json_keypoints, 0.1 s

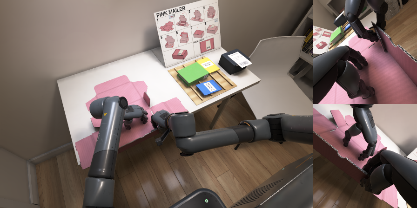R 468 48 829, 0 0 -100, 100 7 0, 3, tips 16 40 121, 25 61 124, 6 58 123, -14 59 121. L 559 119 799, 1 -1 -100, -6 100 -1, 57, tips 14 -9 123, 27 -82 125, 6 -82 125, -16 -83 121. Base. Camera 167 225 1501, 52 -28 -81, -48 -88 0
{"right": {"points": [468.1, 48.1, 949.1, 456.9, 47.4, 829.1, 480.1, 49.0, 829.2], "thumb": [15.9, 39.5, 121.4], "index": [24.8, 60.9, 123.5], "middle": [5.6, 57.8, 123.0], "ring": [-13.6, 58.9, 120.8]}, "left": {"points": [557.0, 120.1, 918.7, 556.6, 157.3, 798.3, 561.0, 80.4, 799.2], "thumb": [14.3, -8.7, 123.1], "index": [26.8, -82.1, 124.9], "middle": [5.6, -82.4, 124.6], "ring": [-15.9, -83.4, 121.1]}, "base": [0.0, 0.0, 0.000]}

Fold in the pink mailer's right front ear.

{"right": {"points": [470.3, 50.3, 949.0, 458.7, 49.5, 828.9, 484.2, 51.2, 829.2], "thumb": [15.9, 38.0, 120.4], "index": [24.8, 61.5, 123.1], "middle": [5.6, 59.0, 122.3], "ring": [-13.7, 62.5, 120.8]}, "left": {"points": [556.8, 123.8, 902.9, 554.9, 158.3, 782.1, 559.5, 84.0, 783.8], "thumb": [16.4, -11.0, 124.1], "index": [26.8, -81.3, 124.2], "middle": [5.6, -82.3, 124.9], "ring": [-16.2, -83.2, 121.1]}}
